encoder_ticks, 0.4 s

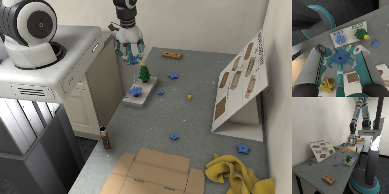R joints -65 25 133 0 22 55, 218 340 1026, 0 0 -100, 99 17 0, 35, tips 0 -26 146, 24 -8 146, 15 20 146, -15 21 146, -25 -9 146. Torso joints 867. Base. Camera 507 -533 1568, -21 74 -64, 97 21 -7
1310,2333,3560,2053,2299,2674,35,0,-26,146,24,-8,146,15,20,146,-15,21,146,-25,-9,146,867,0,0,2048

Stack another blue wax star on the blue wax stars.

1309,2432,3539,2055,2219,2672,20,0,-23,145,18,-6,143,13,15,143,-12,17,143,-21,-8,145,868,0,0,2048
